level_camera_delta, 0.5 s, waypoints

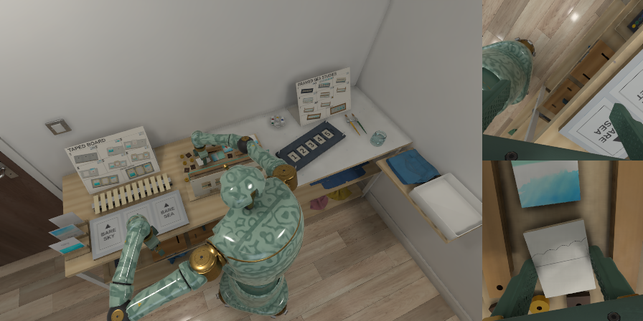R -252 1348 960, 0 100 0, 48 0 -88, 57. L -401 1167 375, -1 100 0, -76 -1 65, 110. Base. Camera 1382, -1 82 58, 100 1 0

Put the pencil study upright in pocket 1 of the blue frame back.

R660407510500448500490 L501500500 B500500500
